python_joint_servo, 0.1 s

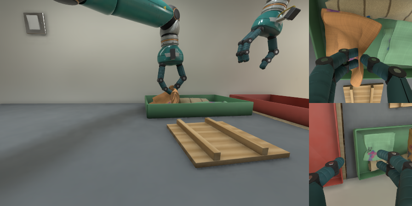R joints 114 66 -44 53 92 -114 -78, 628 -337 178, -2 27 -96, -10 96 27, 59, tips 0 -39 146, 12 38 147, -12 38 147. L joints 132 18 -81 35 -78 91 -39, 638 -64 79, 0 -8 -100, 10 -99 8, 0, tips 0 8 142, 12 -9 145, -12 -9 145. Torso joints 316. Base. Head 0 10. Camera 180 0 113, 98 0 -18, 0 -100 0
right.servo_j([1.985, 1.156, -0.763, 0.927, 1.609, -1.984, -1.359])
right.gripper.move(0.059)
right.move_thumb(0.000, -0.039, 0.146)
right.move_index(0.012, 0.038, 0.147)
right.move_middle(-0.012, 0.038, 0.147)
left.servo_j([2.300, 0.317, -1.412, 0.613, -1.356, 1.583, -0.674])
left.gripper.move(0.000)
left.move_thumb(0.000, 0.008, 0.142)
left.move_index(0.012, -0.009, 0.145)
left.move_middle(-0.012, -0.009, 0.145)
torso.move(0.316)
base.move(0.000, 0.000, 0.000)
head.move(-0.001, 0.176)

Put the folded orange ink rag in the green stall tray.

right.gripper.move(0.060)
left.servo_j([2.297, 0.276, -1.407, 0.552, -1.354, 1.570, -0.695])
left.move_thumb(0.000, -0.006, 0.135)
left.move_index(0.012, 0.003, 0.139)
left.move_middle(-0.012, 0.003, 0.140)
head.move(0.000, 0.176)
